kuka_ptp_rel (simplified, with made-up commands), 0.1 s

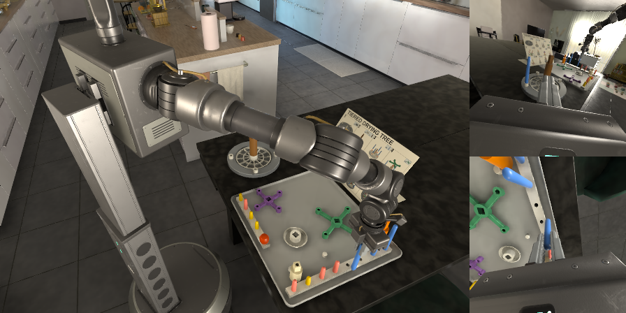R joints 76 78 -122 70 -46 11 -68, 332 -709 942, 0 0 -100, -42 -91 0, 12. L joints 15 38 -30 73 -49 44 11, 482 208 988, 30 -95 0, -95 -30 0, 0. Torso joints 934. Base. Camera -272 -827 1753, 52 57 -64, 71 -70 -5

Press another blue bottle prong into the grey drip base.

R: PTP_REL {A1 2.57, A2 1.58, A3 1.50, A4 3.06, A5 -3.79, A6 -2.02, A7 0.37}
R: GRIP(0.0)
L: PTP_REL {A1 0.06, A2 -0.03, A3 -0.03, A4 -0.05, A5 -0.01, A6 -0.02, A7 0.01}
L: GRIP(0.4)
